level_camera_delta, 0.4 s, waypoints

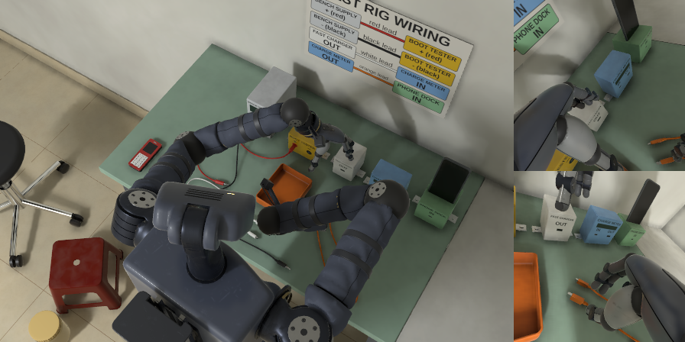R 106 1500 736, 9 97 23, 95 -16 28, 23, tips 15 28 124, 24 65 125, 6 66 126, -10 40 66, -21 39 60. L 158 1411 864, 0 96 -28, -92 -11 -38, 96, tips 15 12 123, 21 -106 124, 4 -106 125, -13 -107 122, -28 -104 102. Base. Camera 1569, -3 86 51, 100 3 0

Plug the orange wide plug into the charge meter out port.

R508535516500502500493t500506499i500498500m500496498r500500499l500500499 L500500500 B500500500
